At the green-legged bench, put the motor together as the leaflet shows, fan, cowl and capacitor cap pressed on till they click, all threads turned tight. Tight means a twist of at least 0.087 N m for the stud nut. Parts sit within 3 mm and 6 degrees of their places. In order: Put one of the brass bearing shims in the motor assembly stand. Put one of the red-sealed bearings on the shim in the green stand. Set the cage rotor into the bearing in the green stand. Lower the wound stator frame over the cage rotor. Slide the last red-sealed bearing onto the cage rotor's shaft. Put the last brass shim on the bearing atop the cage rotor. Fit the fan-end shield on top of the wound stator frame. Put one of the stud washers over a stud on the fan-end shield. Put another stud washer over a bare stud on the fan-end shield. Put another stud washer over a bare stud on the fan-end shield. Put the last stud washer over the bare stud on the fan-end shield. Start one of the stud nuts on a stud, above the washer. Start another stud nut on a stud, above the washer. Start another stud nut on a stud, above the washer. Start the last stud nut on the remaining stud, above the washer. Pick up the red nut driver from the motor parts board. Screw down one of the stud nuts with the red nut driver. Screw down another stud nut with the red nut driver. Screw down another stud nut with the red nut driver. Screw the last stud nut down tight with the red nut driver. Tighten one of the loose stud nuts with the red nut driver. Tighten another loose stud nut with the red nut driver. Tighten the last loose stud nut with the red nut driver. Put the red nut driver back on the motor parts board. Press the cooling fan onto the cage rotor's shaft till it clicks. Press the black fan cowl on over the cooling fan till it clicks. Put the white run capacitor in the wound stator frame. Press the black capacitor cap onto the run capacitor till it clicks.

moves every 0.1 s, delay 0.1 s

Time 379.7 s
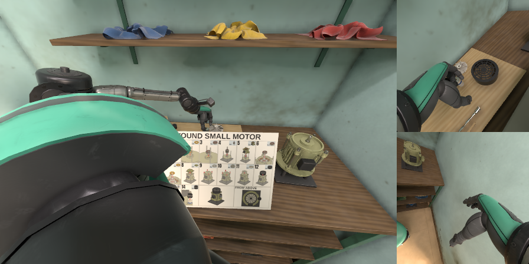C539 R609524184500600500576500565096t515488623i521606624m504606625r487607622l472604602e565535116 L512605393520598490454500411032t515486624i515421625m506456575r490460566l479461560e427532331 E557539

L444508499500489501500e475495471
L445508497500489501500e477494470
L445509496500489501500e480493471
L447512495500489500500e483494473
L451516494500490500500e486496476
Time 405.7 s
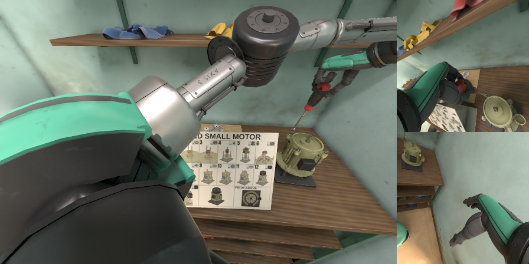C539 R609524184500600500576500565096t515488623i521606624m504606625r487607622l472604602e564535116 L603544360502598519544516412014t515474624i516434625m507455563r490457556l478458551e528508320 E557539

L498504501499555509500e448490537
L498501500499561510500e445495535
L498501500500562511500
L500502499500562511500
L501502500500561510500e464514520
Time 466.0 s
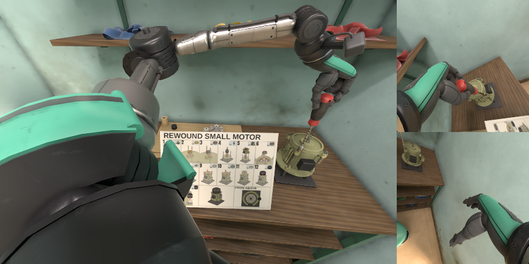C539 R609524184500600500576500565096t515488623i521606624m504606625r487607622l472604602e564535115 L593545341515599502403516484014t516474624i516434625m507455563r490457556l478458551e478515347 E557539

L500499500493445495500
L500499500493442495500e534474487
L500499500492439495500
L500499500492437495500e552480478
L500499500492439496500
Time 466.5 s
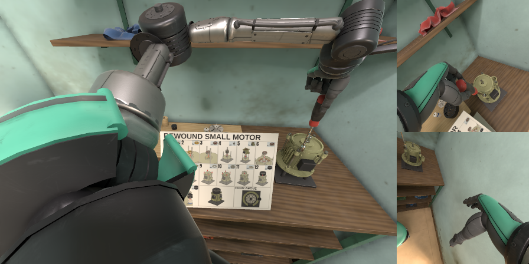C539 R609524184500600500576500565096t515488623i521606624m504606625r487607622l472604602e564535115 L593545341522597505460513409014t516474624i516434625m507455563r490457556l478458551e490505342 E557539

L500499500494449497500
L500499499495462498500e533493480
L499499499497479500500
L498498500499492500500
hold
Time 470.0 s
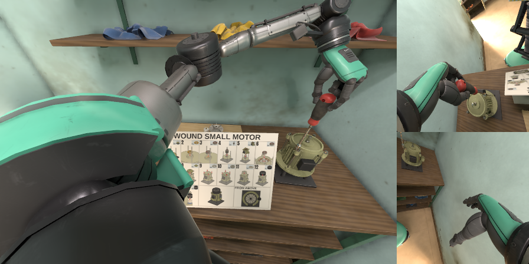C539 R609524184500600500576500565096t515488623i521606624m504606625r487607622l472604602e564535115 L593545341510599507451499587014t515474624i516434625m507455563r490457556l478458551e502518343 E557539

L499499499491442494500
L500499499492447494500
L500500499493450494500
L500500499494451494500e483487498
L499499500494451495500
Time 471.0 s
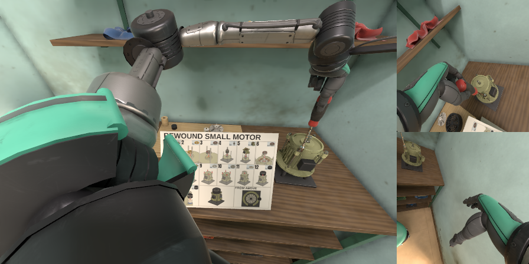C539 R609524184500600500576500565096t515488623i521606624m504606625r487607622l472604602e565535115 L593545341519598504428517433014t516473624i516433625m507455563r490457556l478458551e485507344 E557539

L500500500492437496500
L500499499494444496500e549489475
L500500499495456497500
L500499500497472499500
L499499500
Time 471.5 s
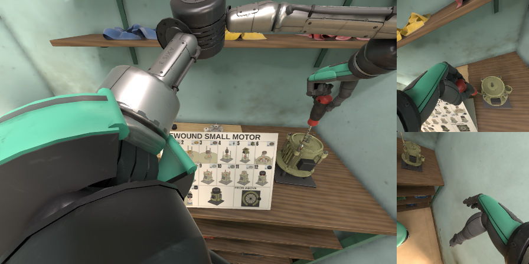C539 R609524184500600500576500565096t515488623i521606624m504606625r487607622l472604602e564535115 L593545341521597510521505402014t516473624i516433625m507455563r490457556l478458551e507500334 E557539

hold
hold
L499499500500500500500
hold
L500500500501503500500
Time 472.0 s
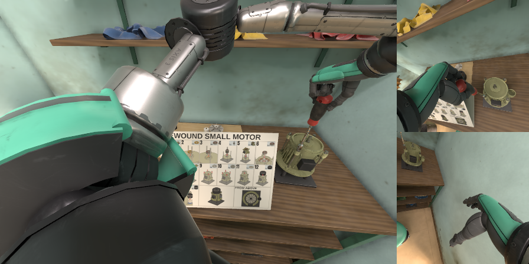C539 R609524184500600500576500565096t515488623i521606624m504606625r487607622l472604602e565535115 L593545341520597511537503407014t516473624i516433625m507455563r490457556l478458551e510501332 E557539

L500502500502514501500
L500504499504528502500
L500504499506542503500e465501517
L499503500507551504500e456505520
L499503500508555505500
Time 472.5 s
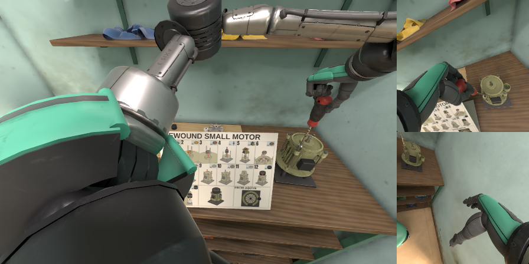C539 R609524184500600500576500565096t515488623i521606624m504606625r487607622l472604602e564535116 L593546341521597509503509400014t516473624i516433625m507455563r490457556l478458551e502501336 E557539

L500503500508556505500
L501502501507557505500e457521516
L501502501507556505500
L501502500507553504500
L501502500506549503500
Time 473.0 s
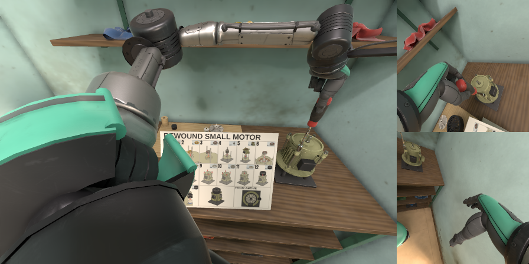C539 R609524184500600500576500565096t515488623i521606624m504606625r487607622l472604602e564535115 L593546341518598505419517444014t516473624i516433625m507455563r490457556l478458551e481509345 E557539

L501502501505547504500e497513504
L502502501505547504500
L502501500506549504500e520516503
L502501500507551505500
L501500500507553505500
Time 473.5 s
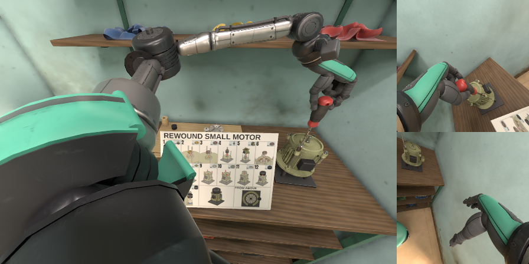C539 R609524184500600500576500565096t515488623i521606624m504606625r487607622l472604602e564535115 L593546341515599503402514516014t516473624i516433625m507455563r490457556l478458551e481517347 E557539

L501499500507555505500
L501499499507557505500
L501499499508557506500e564492473
L501499498508553506500
L500498499507544505500
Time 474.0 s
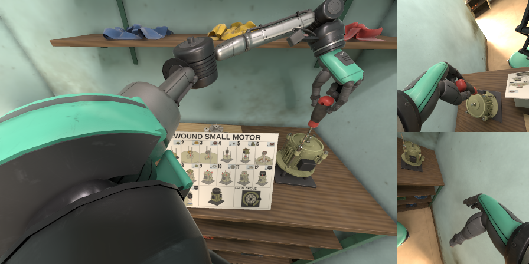C539 R609524184500600500576500565096t515488623i521606624m504606625r487607622l472604602e564535115 L593547341511599506466498594014t516473624i516433625m507455563r490457556l478458551e507519341 E557539

L499498498504530504500
L499496499502512502500
L498495500501498501500
L498496501500491500500e491496506
L499498501499489500500e488497507
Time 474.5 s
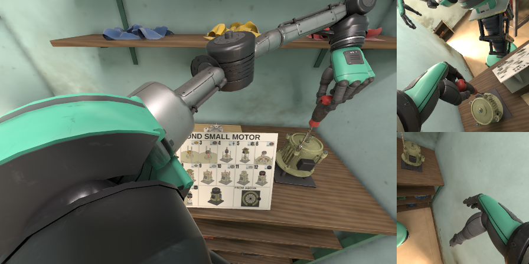C539 R609524184500600500576500565096t515488623i521606624m504606625r487607622l472604602e564535116 L593546341509599508507491599014t516473624i516433625m507455563r490457556l478458551e521516331 E557539

L500498500498489499500
L500498500498488499500
L500497500498488499500
L499498500497481498500
L499499500495463496500
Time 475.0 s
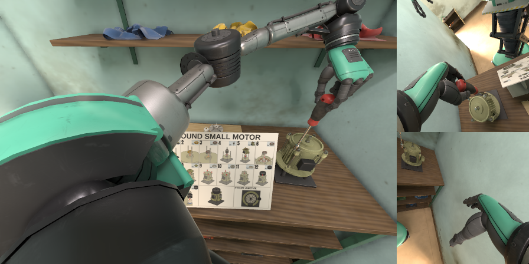C539 R609524184500600500576500565096t515488623i521606624m504606625r487607622l472604602e564535115 L593545341509599507489494599014t516473624i516433625m507455563r490457556l478458551e515516336 E557539

L498500501493447495500
L498499501491439494500
L498499500491439493500e440499515
L499499498491444493500
L499499498492448494500t504463484i507538482
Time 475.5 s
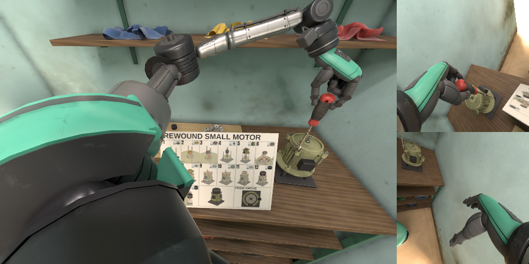C539 R609524184500600500576500565096t515488623i521606624m504606625r487607622l472604602e565535115 L593545341511599504416507554014t516473624i516433625m507455563r490457556l478458551e489518346 E557539

L500499499493450495500
L500499500493451495500e486486497
L500500500493451495500
L499500500493449495500e508479493
L499499500493446496500
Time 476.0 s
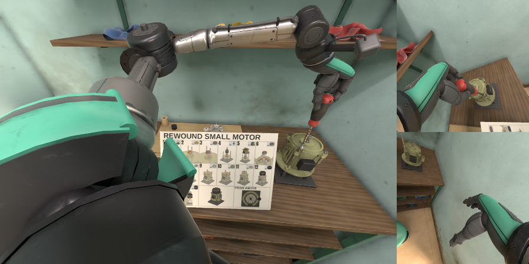C539 R609524184500600500576500565096t515488623i521606624m504606625r487607622l472604602e564535115 L593545341517598502406517469014t516473624i515433625m507455563r490457556l478458551e478513346 E557539

L500498501493442496500e533475487
L501499500493439495500
L501499500493437495500e552479478
L500499500492438496500
L500499500493447497500e547491476
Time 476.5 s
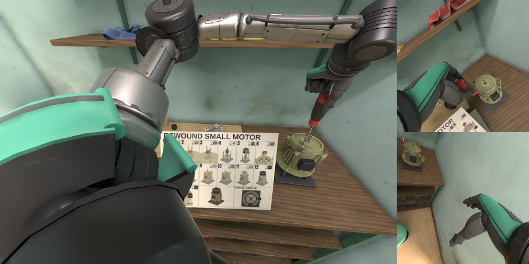C539 R609524184500600500576500565096t515488623i521606624m504606625r487607622l472604602e564535115 L593545341522597507478512403014t516473624i515433625m507455563r490457556l478458551e495502340 E557539

L499499499495459498500t503463484
L499499500497476499500
L499499500499490500500
hold
hold
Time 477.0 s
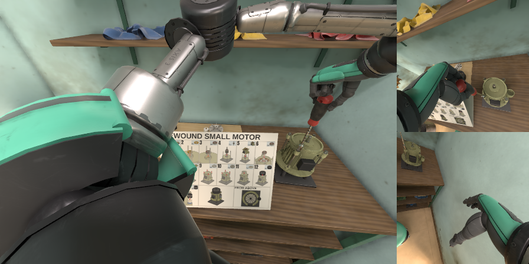C539 R609524184500600500576500565096t515488623i521606624m504606625r487607622l472604602e564535115 L593545341521597511538503407014t515473624i515433625m507455563r490457556l478458551e510501332 E557539

L499502500502513501500
L499505500505527501500
L498506501506541502500e462502519
L498504501507550503500e454506521
L498502500507555504500e451512521
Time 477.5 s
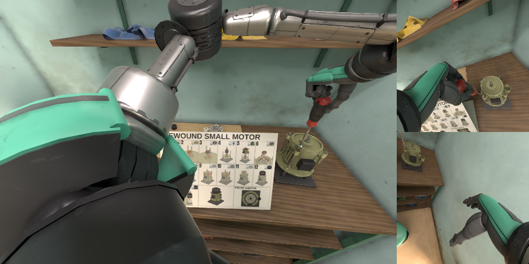C539 R609524184500600500576500565096t515488623i521606624m504606625r487607622l472604602e564535116 L593546341522597511515508401014t515473624i515433625m507455563r490457556l478458551e501501337 E557539

L499500500508556505500
L501500500508557505500
L502500500507556504500e464521512
L501500500507553504500
L500500500506550504500
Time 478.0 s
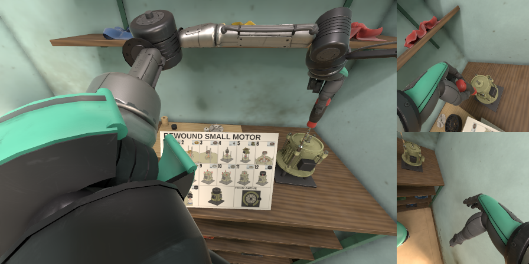C539 R609524184500600500576500565096t515488623i521606624m504606625r487607622l472604602e564535115 L593547341520598503421518441014t515473624i515433625m507455563r490457556l478458551e481509345 E557539

L500500500506548504500
L501499500505547504500
L502499500506548504500e521522504
L502499500506552504500
L501499500507555505500
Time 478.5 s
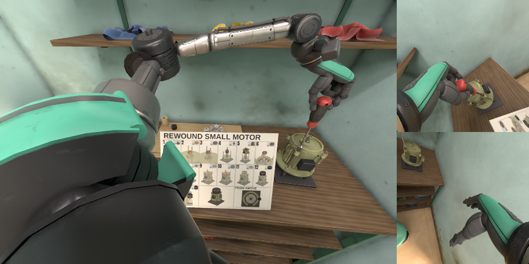C539 R609524184500600500576500565096t515488623i521606624m504606625r487607622l472604602e564535115 L593547341515599502402514513014t515473624i515433625m507455563r490457556l478458551e481518347 E557539

L501499500507557505500
L501499499508557506500
L501499498508557506500e564490472
L501499498508554506500
L501498499507545505500
